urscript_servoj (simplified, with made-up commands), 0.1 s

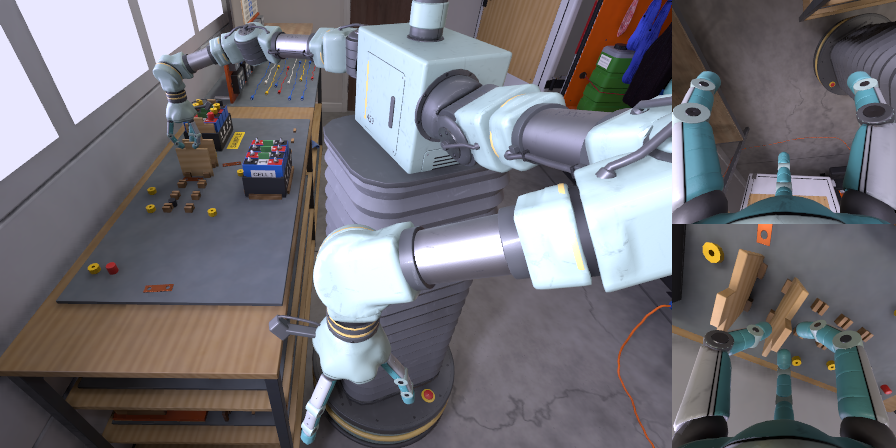R joints 87 56 -112 44 -97 85 71, 521 -599 148, 0 0 -100, 35 94 0, 34, tips 0 -25 147, 22 13 147, -22 13 147. L joints -24 114 2 126 -104 69 -69, 334 418 234, 0 0 -100, 0 -100 0, 142, tips 0 82 147, 71 -41 147, -71 -41 147. Torso joints 464. Base. Camera 438 640 729, -27 -72 -64, -94 34 1
right: servoj([1.5168, 0.9814, -1.9626, 0.7711, -1.6926, 1.4767, 1.2452])
right: rq_move(194)
right: set_thumb([0.000, -0.025, 0.147])
right: set_index([0.022, 0.013, 0.147])
right: set_middle([-0.022, 0.013, 0.147])
left: servoj([-0.4147, 1.9898, 0.0362, 2.2028, -1.8066, 1.1992, -1.1961])
left: rq_move(0)
left: set_thumb([0.000, 0.082, 0.147])
left: set_index([0.071, -0.041, 0.147])
left: set_middle([-0.071, -0.041, 0.147])
set_torso([0.464])
set_base([0.000, 0.000, 0.0000])

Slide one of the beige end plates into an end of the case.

right: servoj([1.5165, 0.9811, -1.9624, 0.7701, -1.6921, 1.4769, 1.2449])
right: rq_move(211)
right: set_thumb([0.000, -0.019, 0.147])
right: set_index([0.018, 0.011, 0.147])
right: set_middle([-0.018, 0.011, 0.147])
set_base([0.000, 0.000, 0.0002])
